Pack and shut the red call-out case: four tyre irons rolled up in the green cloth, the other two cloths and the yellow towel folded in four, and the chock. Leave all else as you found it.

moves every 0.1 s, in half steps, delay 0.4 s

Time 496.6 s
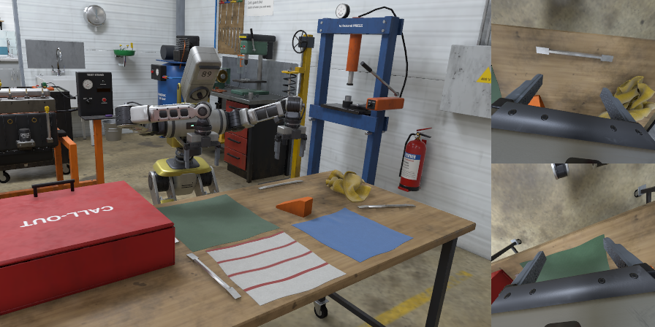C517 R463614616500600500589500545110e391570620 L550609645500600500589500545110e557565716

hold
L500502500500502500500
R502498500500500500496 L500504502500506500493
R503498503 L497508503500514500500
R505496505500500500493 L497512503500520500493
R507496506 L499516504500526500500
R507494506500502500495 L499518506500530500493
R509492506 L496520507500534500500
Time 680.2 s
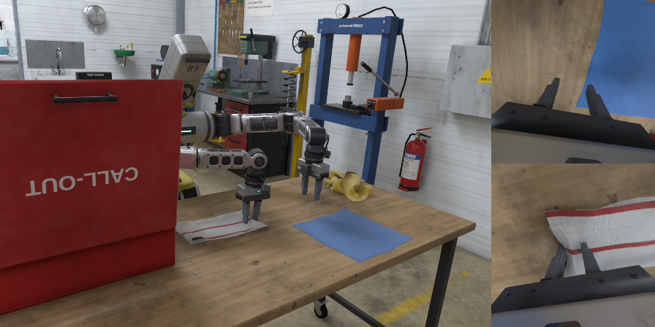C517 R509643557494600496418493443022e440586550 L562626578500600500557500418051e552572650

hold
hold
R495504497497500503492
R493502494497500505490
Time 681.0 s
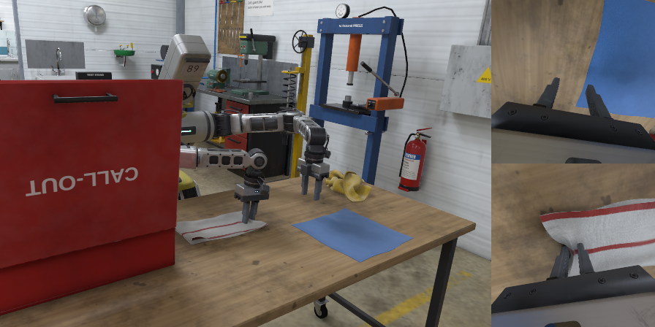C517 R507643555491599494418489443013e441586550 L562626578500600500557500418051e552572650

R500500502500500500495
hold
R500500500
hold
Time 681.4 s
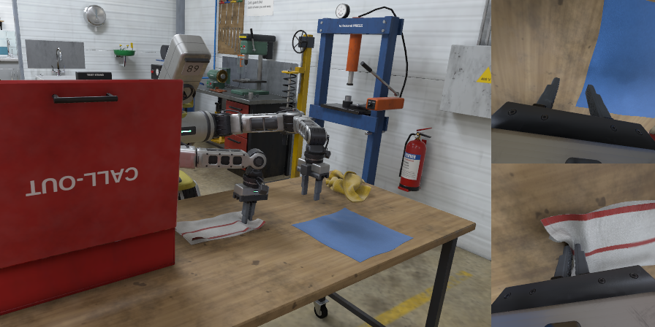C517 R507642555490599493418488443008e440585550 L562626578500600500557500418051e552572650

hold
R500498500
hold
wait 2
R498492500502500498500
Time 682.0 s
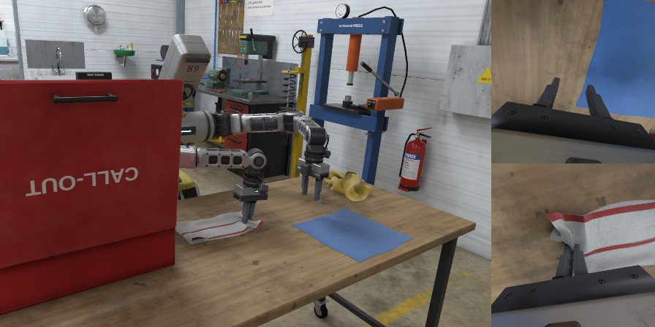C517 R506642555490599493418488443005e440585550 L562626578500600500557500418051e552572650

R495484497503500497500
R491474494503500495500
R489468494506500493500
R487466493508500491500
R487468493508500491500
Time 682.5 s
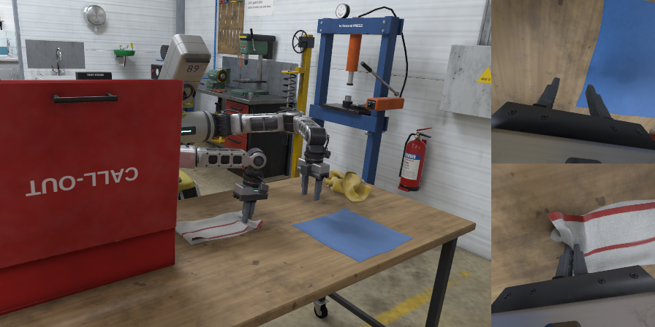C517 R506641555491599494418489443005e439584548 L562626578500600500557500418051e552572650

R491472494506500493500
R493480496503500495500
R496490499
hold
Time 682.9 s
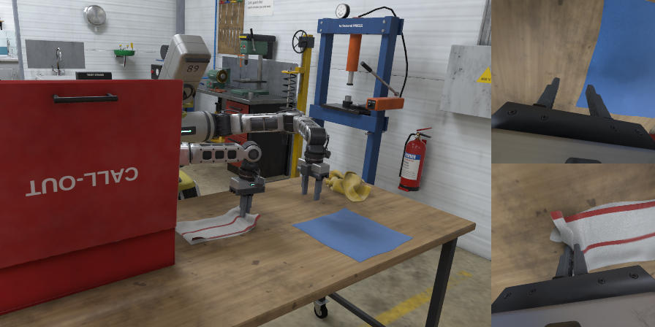C517 R504634553497600498418496443005e433582543 L562626578500600500557500418051e552572650

R500500500
hold
hold
R493492496
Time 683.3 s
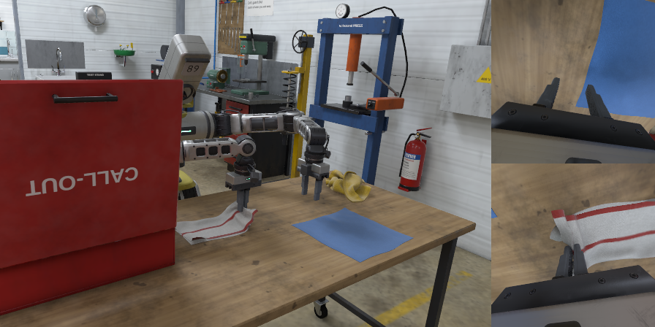C517 R502631552500600500418500443005e431581542 L562626578500600500557500418051e552572650

R486482491502500498500
R475472484503500497500
R465466480503500495500
R458466477503500495500
R452472476505500497500
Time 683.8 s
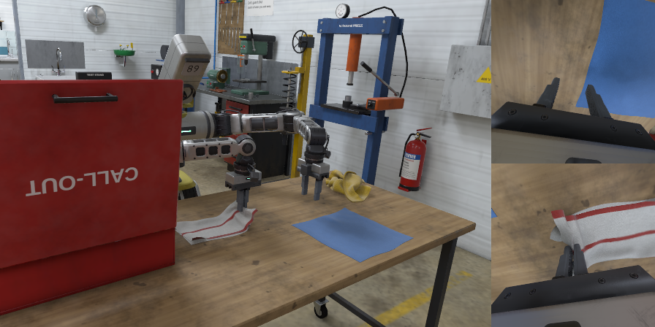C517 R501629552500600500418500443005e429580541 L562626578500600500557500418051e552572650

R450482473505500497500
R449492473503500495500
R447502472503500495500
R449508471503500497500
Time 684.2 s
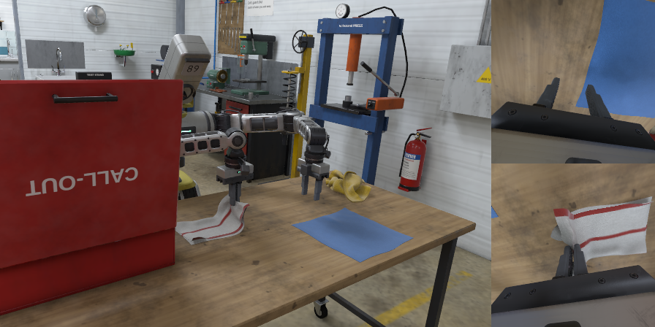C517 R493622547504600502418505443005e419578535 L562626578500600500557500418051e552572650

R454514474503500497500
R460518477
R463522480502498498500
R469526483502498498500
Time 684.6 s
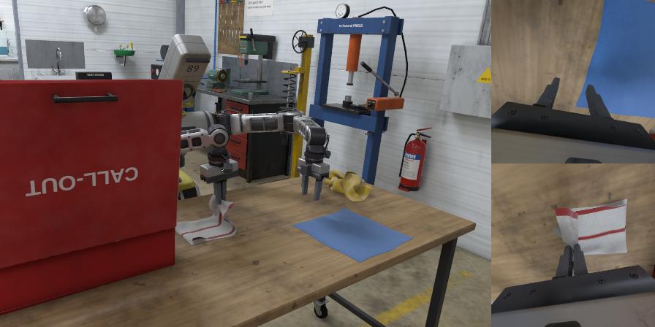C517 R482621541508600505418509443005e406580530 L562626578500600500557500418051e552572650

R471528484502500498500
R472532486502500498500
R478534489
R482536490500500498500
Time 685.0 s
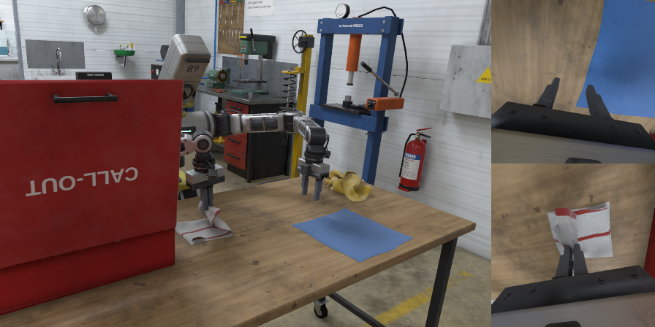C517 R473625537509599507419511443005e396583528 L562626578500600500557500418051e552572650

R488534491
R491530494500500498500
R493526496
R495522497
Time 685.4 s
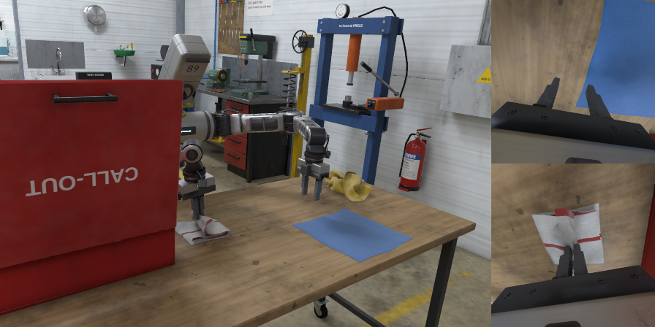C517 R468632534510599508419513443005e391586528 L562626578500600500557500418051e552572650

R496514499
hold
hold
hold
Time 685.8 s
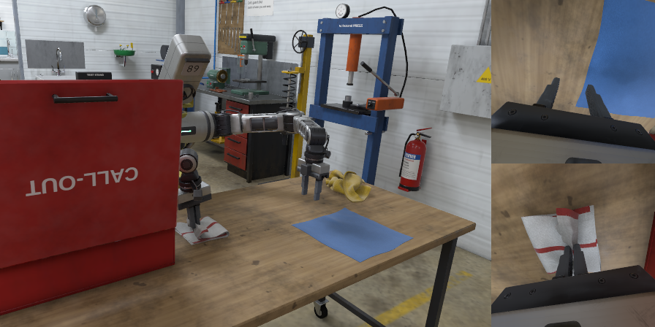C517 R466638533511599508419514443005e388589528 L562626578500600500557500418051e552572650

R495498495500500500511
R490498492500500500523
R488500491
R488502491
R488500491500500502500
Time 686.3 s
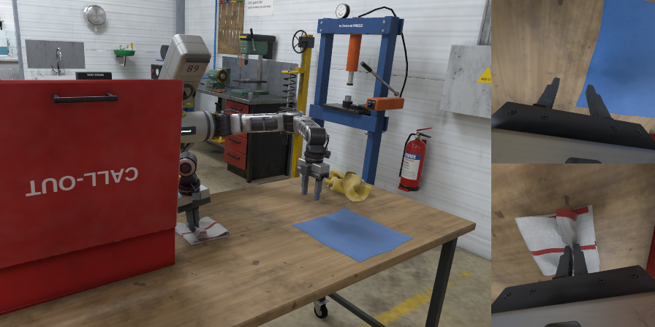C517 R466640532511599508419514443005e387590528 L562626578500600500557500418051e552572650

R488500491496500507500
R484500488491500512500
R481500486489500514500
R481498486491500512500
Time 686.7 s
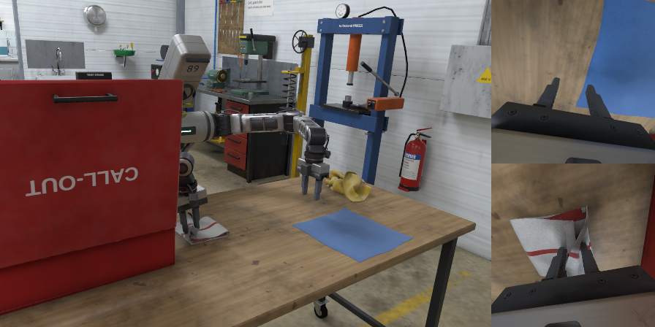C517 R463640531511599508419514443028e385590528 L562626578500600500557500418051e552572650

R480498488494500511500
R479496485494500509500
R481492486494500507500
R486480491497500505500
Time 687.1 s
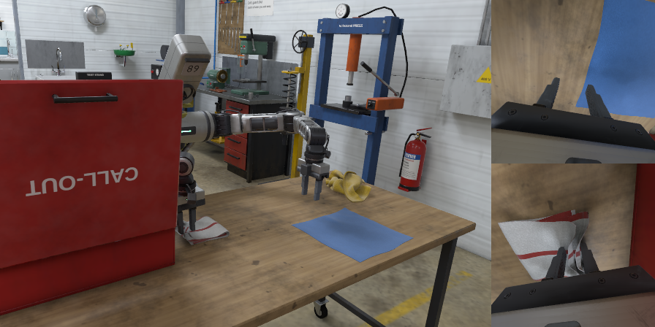C517 R459640528503600502418503443028e386588528 L562626578500600500557500418051e552572650

R493468496
R498466500
R502472500
R502486500
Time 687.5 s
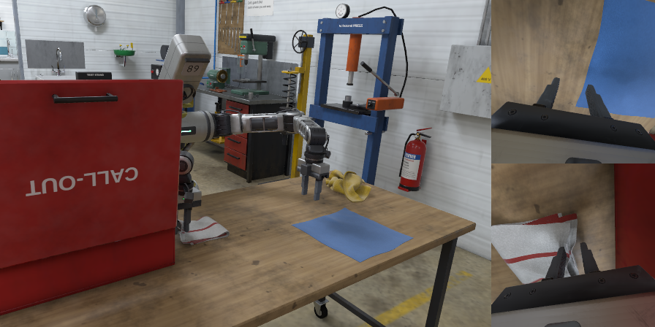C517 R455638525496600498418496443028e385586528 L562626578500600500557500418051e552572650

hold
hold
R505502505500500498505
R508506510503500495519
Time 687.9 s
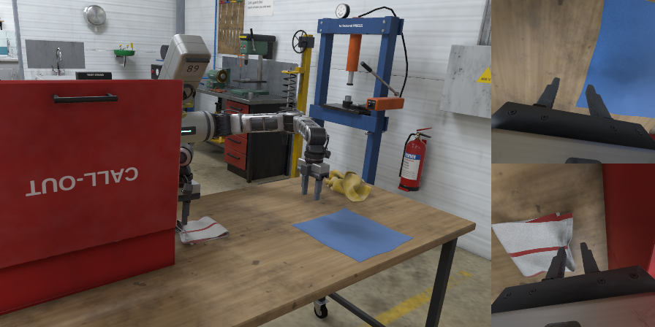C517 R455632525496600497418495443028e385584528 L562626578500600500557500418051e552572650

R515512515506500489500
R519516518509500486509
R517516518509500486500
R513516515508500490500
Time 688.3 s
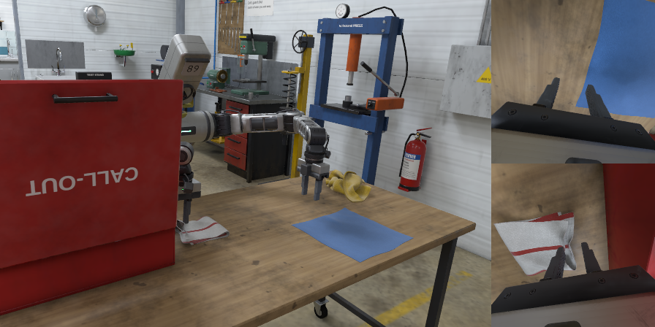C517 R455632525497600498418496443046e385584528 L562626578500600500557500418051e552572650

R510518510505500495500
R509520508
R505520505
R503518503
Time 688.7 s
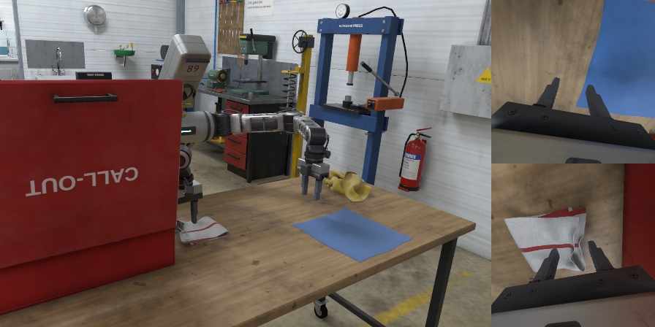C517 R459636529507600505418509443056e383588528 L562626578500600500557500418051e552572650

R502520500
R500520500
R500514500
R500506500500500498492
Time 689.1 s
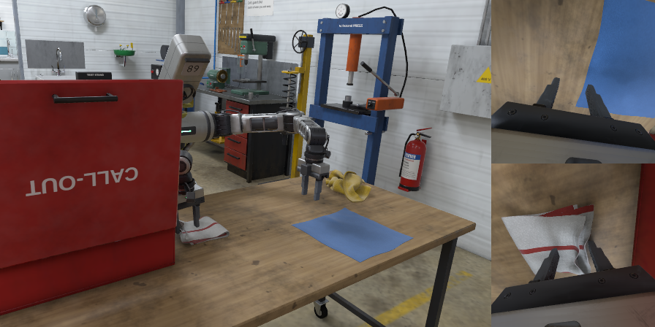C517 R460640531508600506418510443056e384590528 L562626578500600500557500418051e552572650

R502506502
R507506504503500497485
R510504508
R512504509503500495491
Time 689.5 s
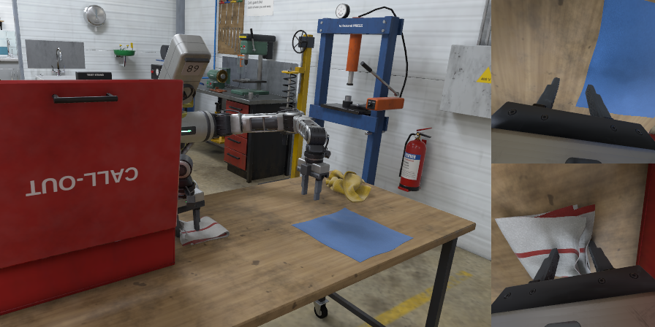C517 R460642531508600505418509443056e384591528 L562626578500600500557500418051e552572650

R512504509506500493500
R510504508506500491490
R512504509506500491500
R511504506506500491500
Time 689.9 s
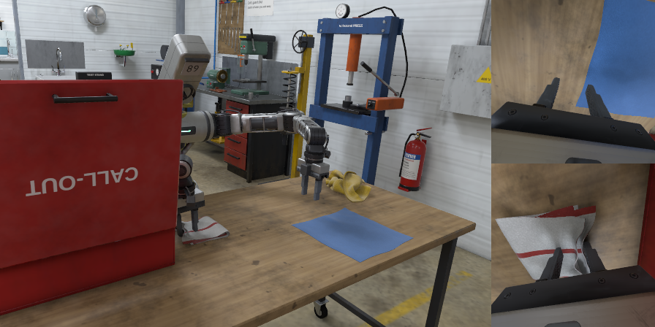C517 R461642531509599506418511443032e384591529 L562626578500600500557500418051e552572650

R509504506
hold
hold
hold
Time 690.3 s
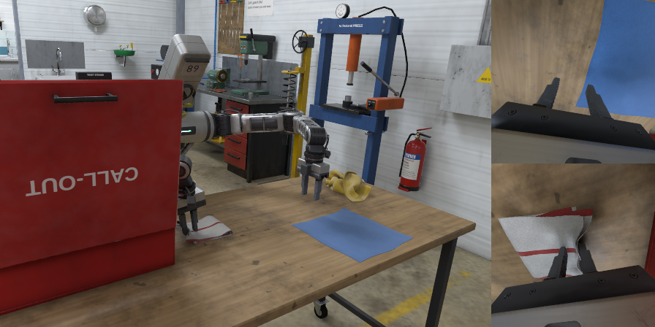C517 R463642532513599509419516444023e384592529 L562626578500600500557500418051e552572650

R505500503502498498507
R505496503500498498520
R505496503497500503500
R509498506494500507513
R512498509494500507500
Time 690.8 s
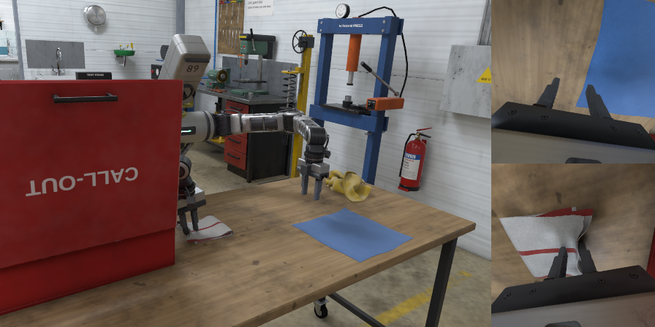C517 R464642533514598510419518444031e384592529 L562626578500600500557500418051e552572650

R510500508497500505500
R505506505497500505500
R502512500494500507500
hold
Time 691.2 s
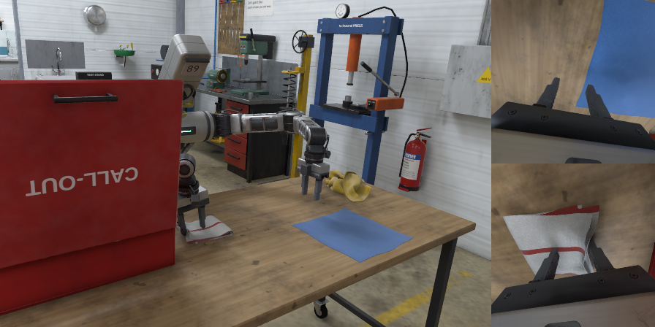C517 R465641534511599508419514443056e386591529 L562626578500600500557500418051e552572650

R502508500500500500492
R503508503
R505508503502500498490
R507508506503500497492
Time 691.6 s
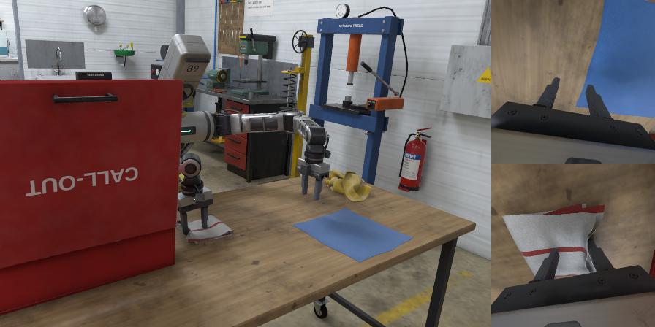C517 R466642535507600504418508443056e390591528 L562626578500600500557500418051e552572650

R509508506503500497490
R509508508505500495500
R509506508505500495490
R507508506505500495500
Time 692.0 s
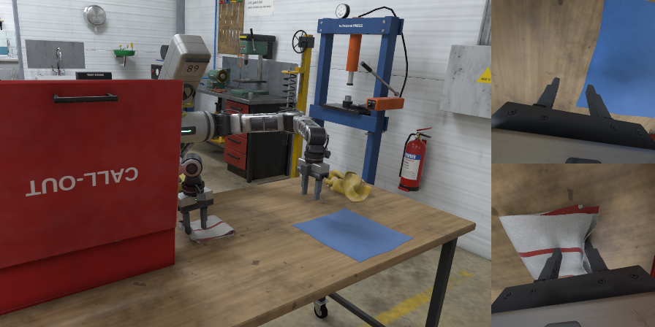C517 R467642535507600505418509443041e391591529 L562626578500600500557500418051e552572650

R507506506503500495500
R503506503503500497500
R502506502
hold
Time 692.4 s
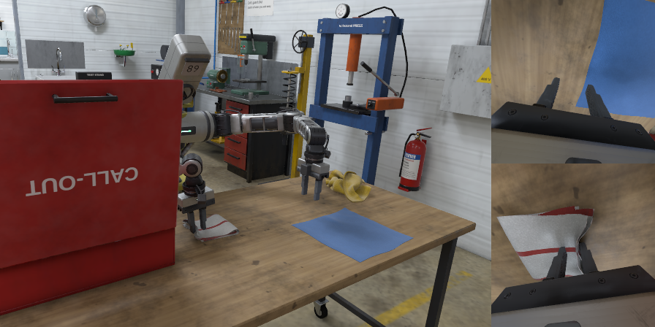C517 R469642536510599507419513443026e391592529 L562626578500600500557500418051e552572650

hold
R498498500500500500506
R496492499500500500520
R502492500500500502500
R509496506497500505514
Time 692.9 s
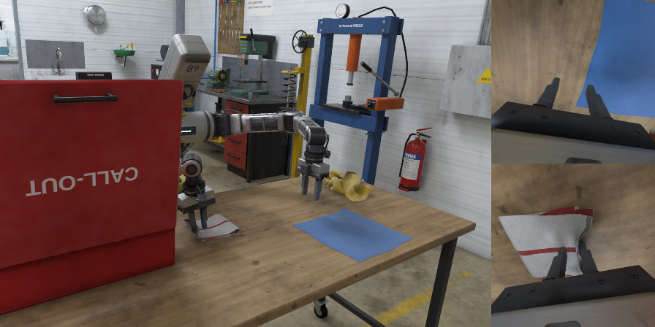C517 R469642537512599508419514444025e391592529 L562626578500600500557500418051e552572650

R511500506492500510500
R507500504491500514500
R503500503494500509500
hold
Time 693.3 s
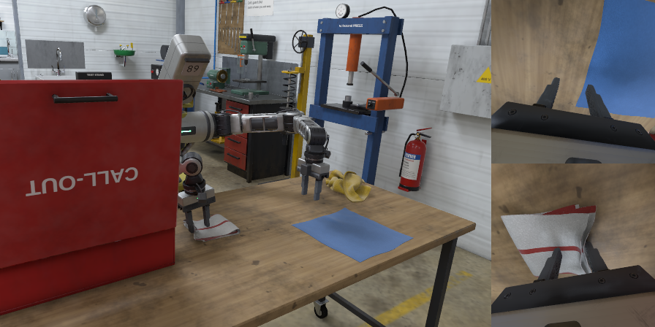C517 R469641537510599507419513443058e391591529 L562626578500600500557500418051e552572650

hold
hold
R500508500
R500514500
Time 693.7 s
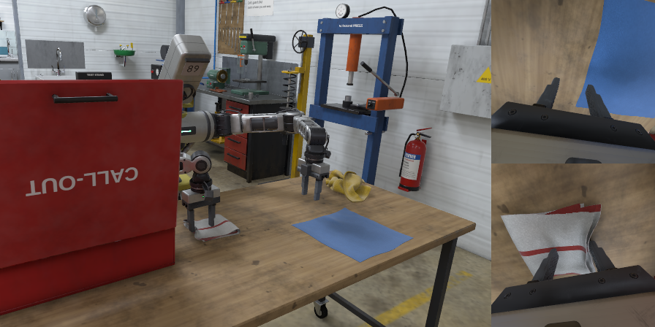C517 R471641538503600502418504443059e397590529 L562626578500600500557500418051e552572650

hold
R500504500
hold
hold
R500506500500500498500
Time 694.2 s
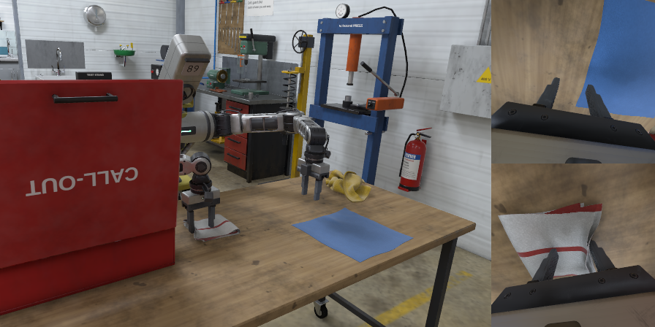C517 R471642538503600502418504443059e397591529 L562626578500600500557500418051e552572650

R500508500503500497500
hold
R500508500502500498492
R504508501
R507508506502500498491
R509508506
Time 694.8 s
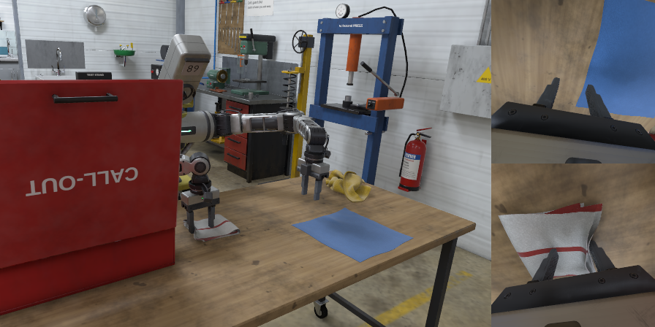C517 R471642538505600503418505443059e396591529 L562626578500600500557500418051e552572650

R509508508503500497492
R509508508
R509508508503500497490
R509508508505500495500
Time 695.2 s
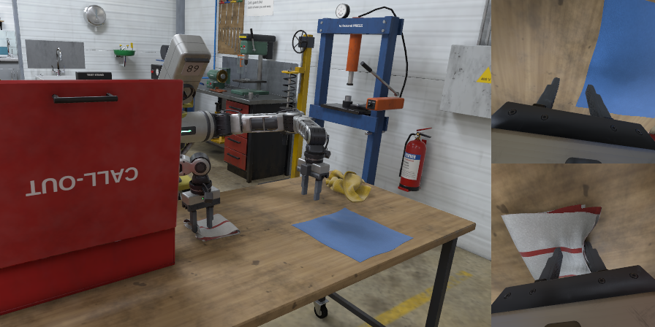C517 R471642538505600503418506443043e397591529 L562626578500600500557500418051e552572650

R507508508505500495500
R505508505
hold
hold
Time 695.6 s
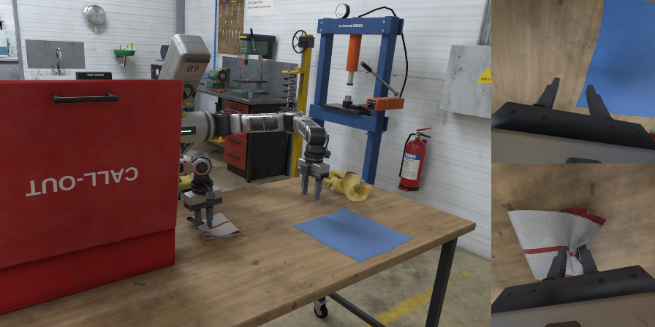C517 R473642539508600505418509443025e397592529 L562626578500600500557500418051e552572650

hold
R505508505503498497493
R507506506505498495490
R507504506503500497490
R507504506
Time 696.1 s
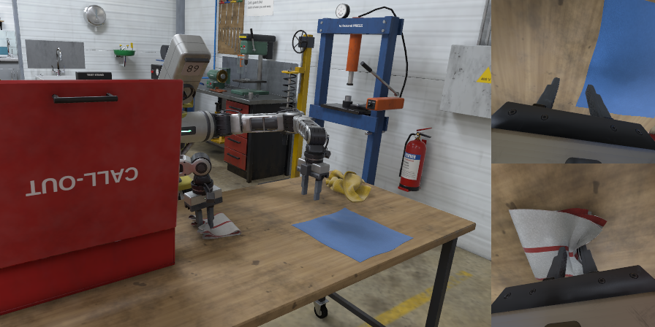C517 R474642540509599506418511444025e397592529 L562626578500600500557500418051e552572650

R505504505
R503504503
R502504502502500500497
R502504500502500500493
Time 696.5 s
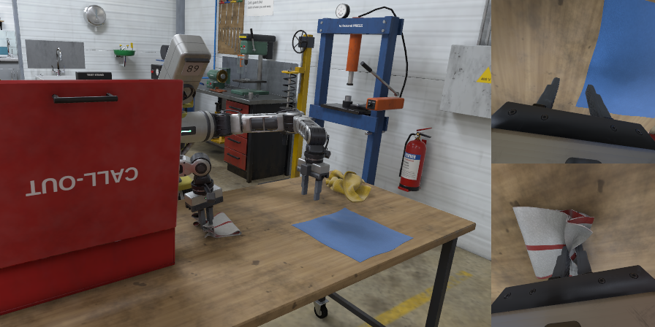C517 R475642541511599507419513443013e397592529 L562626578500600500557500418051e552572650

R500502500500500500494
R500504500500500500495
R500504500500500500495
R500504500500500500495
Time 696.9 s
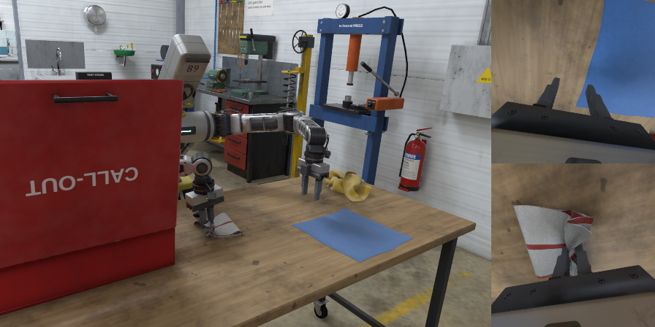C517 R476642541511599508419514443010e398592529 L562626578500600500557500418051e552572650

R498502498
hold
hold
hold
R500502500
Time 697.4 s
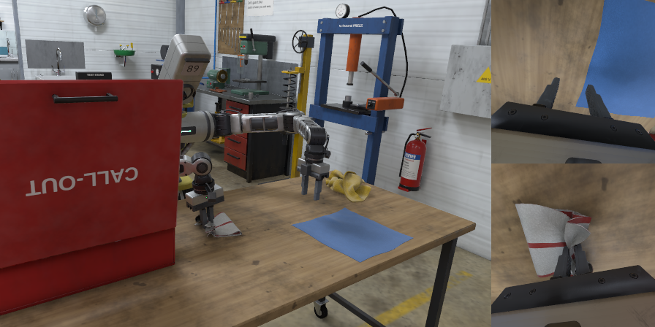C517 R476642541512599508419514443009e398592529 L562626578500600500557500418051e552572650

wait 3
R500494500500500502500
R500482500497500503500
R500470502497500505500
R499460504497500505500
R497456503497500505500
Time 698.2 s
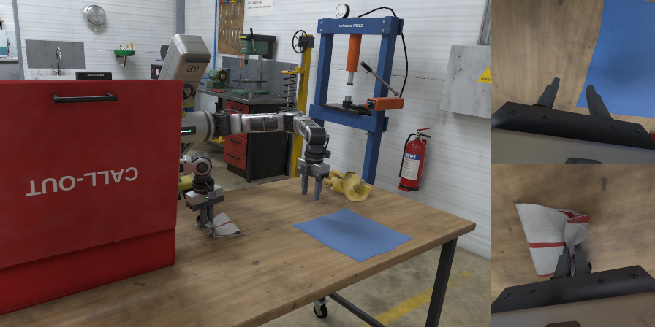C517 R476641541511599508419514443009e398592529 L562626578500600500557500418051e552572650

R493454503495498505500
R489448504495490505500
R484442507497482505500
R478438506497478503500
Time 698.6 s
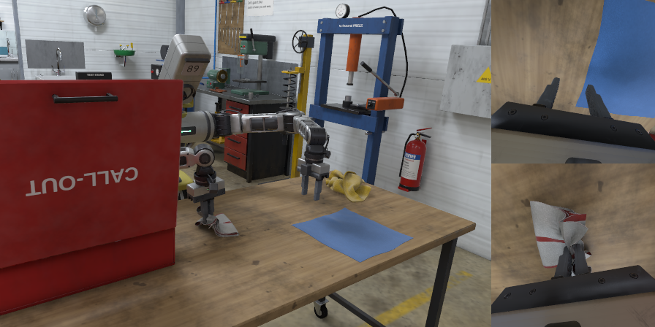C517 R475633542507600505418509443007e400588529 L562626578500600500557500418051e552572650

R474434505497478503500e486458499
R472434504497478503500e484444501 Le498492498
R472436504497478503500e485444503
R474438505497480503500e487444505
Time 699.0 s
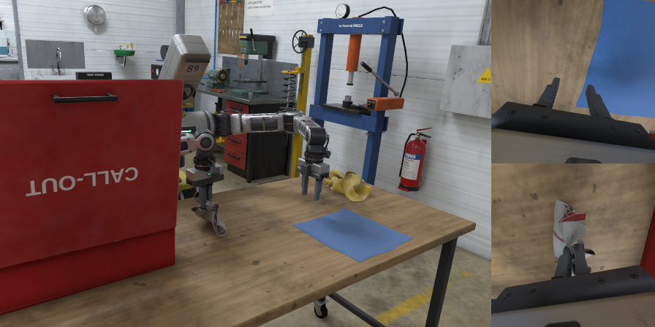C517 R472621543504600503425505434007e400581529 L562626578500600500557500418051e552572650

R477446503497482503500e484442509
R483460503499486504500e486450509
R489474502500490502500e492470507
R496488499e495486503
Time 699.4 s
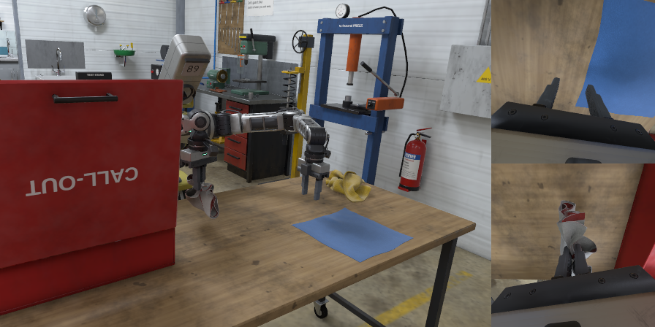C517 R467609544502600501435502424007e398572529 L562625578500600500557499418051e552571650

hold
R500500500
hold
hold
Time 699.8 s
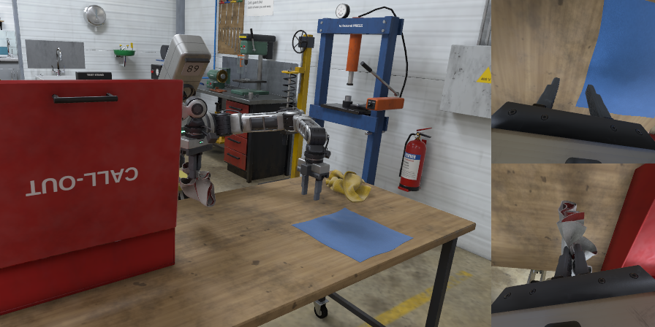C517 R464601544500600500443500418007e394562531 L562626578500600500557500418051e552571650

R494496499498496500500
R486492499495492497500
R474486499489486494500
R464482498486480491500
R456478497484476490500
R451474498484474490500
